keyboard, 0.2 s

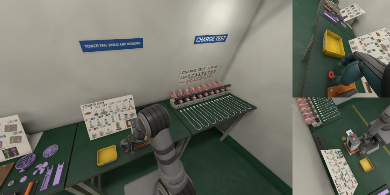R -147 722 346, 1 100 0, -95 1 32, 31, tips 13 18 104, 20 61 105, 5 61 105. Base. Camera 776, 0 60 80, 100 0 0

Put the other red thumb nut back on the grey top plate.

> a1 f2 w1
